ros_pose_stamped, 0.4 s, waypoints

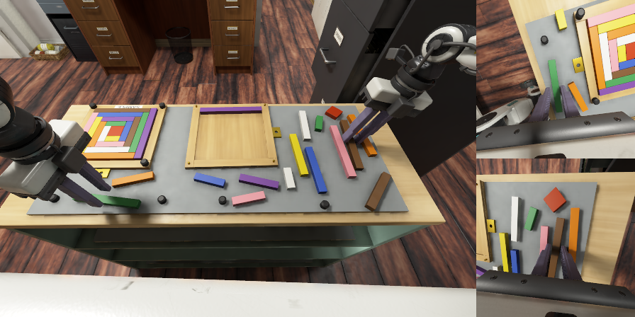R 526 -307 31, 1 21 -98, -2 -98 -21, 26. L 326 314 49, 0 0 -100, 100 -9 0, 27. Base. Head 2 55. Camera 142 2 462, 58 2 -82, 3 -100 0
right_pose: {position: {x: 0.5259, y: -0.3068, z: 0.0305}, orientation: {x: -0.995, y: 0.011, z: -0.002, w: 0.103}}
right_gripper: {position: 0.0261}
left_pose: {position: {x: 0.3262, y: 0.3140, z: 0.0493}, orientation: {x: 0.739, y: 0.674, z: -0.001, w: 0.002}}
left_gripper: {position: 0.0265}
base: {forward: 0.0000, left: 0.0000, turn_left: 0.000}
head: {pan: 0.029, tilt: 0.958}

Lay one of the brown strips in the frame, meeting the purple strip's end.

right_pose: {position: {x: 0.5257, y: -0.3067, z: 0.0297}, orientation: {x: -0.995, y: 0.012, z: -0.003, w: 0.104}}
right_gripper: {position: 0.0001}
left_pose: {position: {x: 0.3263, y: 0.3142, z: 0.0491}, orientation: {x: 0.739, y: 0.674, z: -0.001, w: 0.002}}
